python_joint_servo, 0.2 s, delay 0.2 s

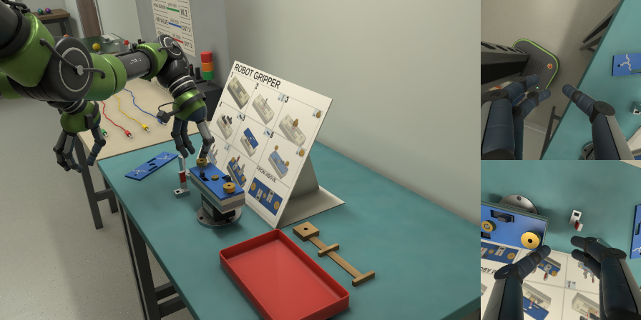R joints -48 35 50 -38 -99 -72, 502 156 119, 0 -1 -100, -48 88 -1, 31, tips 0 -25 145, 12 23 147, -12 24 146. L joints -19 -38 130 -32 -72 -133, 253 231 122, -12 10 -99, 90 44 -6, 25, tips 0 11 146, 12 -40 147, -12 -23 147. Torso joints 750. Base. Camera 290 -821 584, 28 85 -45, 93 -35 -7
right.servo_j([-0.846, 0.616, 0.874, -0.662, -1.735, -1.253])
right.gripper.move(0.031)
right.move_thumb(0.000, -0.025, 0.145)
right.move_index(0.012, 0.023, 0.147)
right.move_middle(-0.012, 0.024, 0.146)
left.servo_j([-0.332, -0.663, 2.269, -0.555, -1.250, -2.330])
left.gripper.move(0.025)
left.move_thumb(0.000, 0.011, 0.146)
left.move_index(0.012, -0.040, 0.147)
left.move_middle(-0.012, -0.023, 0.147)
torso.move(0.750)
base.move(0.000, 0.000, 0.000)

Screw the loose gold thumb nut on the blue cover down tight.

right.servo_j([-0.817, 0.479, 1.105, -0.678, -1.784, -1.334])
right.move_thumb(0.000, -0.025, 0.146)
right.move_index(0.012, 0.023, 0.146)
right.move_middle(-0.012, 0.023, 0.146)
left.servo_j([-0.331, -0.667, 2.272, -0.554, -1.248, -2.329])
left.move_index(0.012, -0.041, 0.147)
left.move_middle(-0.012, -0.022, 0.147)
